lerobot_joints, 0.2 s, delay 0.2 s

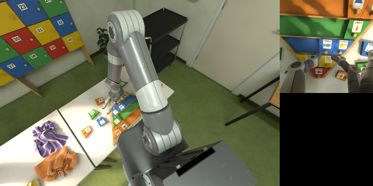R joints 2 44 13 123 -34 16 -76, 484 77 84, 2 3 -100, -30 95 3, 30, tips 0 -27 176, 30 125 157, 0 26 178, -30 124 157. Torso joints 841. Base. Camera 1 125 945, 47 -24 -85, -45 -89 0
{"j1.pos": 2.4, "j2.pos": 43.9, "j3.pos": 12.7, "j4.pos": 123.2, "j5.pos": -33.8, "j6.pos": 16.4, "j7.pos": -75.9, "grip.pos": 19, "thumb_x.pos": 0.0, "thumb_y.pos": -27.3, "thumb_z.pos": 176.1, "index_x.pos": 30.3, "index_y.pos": 124.5, "index_z.pos": 156.8, "middle_x.pos": 0.0, "middle_y.pos": 25.5, "middle_z.pos": 177.9, "ring_x.pos": -30.3, "ring_y.pos": 124.4, "ring_z.pos": 157.2, "t1.pos": 840.7, "forward.pos": 0.0, "left.pos": 0.0, "turn_left.pos": 0.0}

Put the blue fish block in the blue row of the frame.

{"j1.pos": 1.7, "j2.pos": 45.1, "j3.pos": 11.9, "j4.pos": 122.8, "j5.pos": -33.9, "j6.pos": 15.4, "j7.pos": -75.3, "grip.pos": 19, "thumb_x.pos": 0.0, "thumb_y.pos": -27.7, "thumb_z.pos": 176.2, "index_x.pos": 30.3, "index_y.pos": 124.3, "index_z.pos": 157.2, "middle_x.pos": 0.0, "middle_y.pos": 25.3, "middle_z.pos": 178.0, "ring_x.pos": -30.3, "ring_y.pos": 124.5, "ring_z.pos": 157.1, "t1.pos": 840.8, "forward.pos": -0.2, "left.pos": 0.0, "turn_left.pos": 0.0}
